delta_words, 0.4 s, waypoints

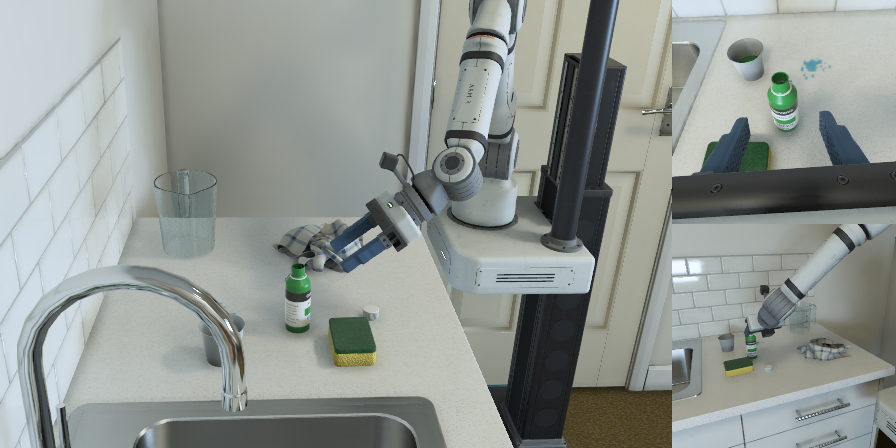R 32 548 1084, -80 57 -18, -21 2 98, 66. Camera 681, 1 42 91, 100 -4 0

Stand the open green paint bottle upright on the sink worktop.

done
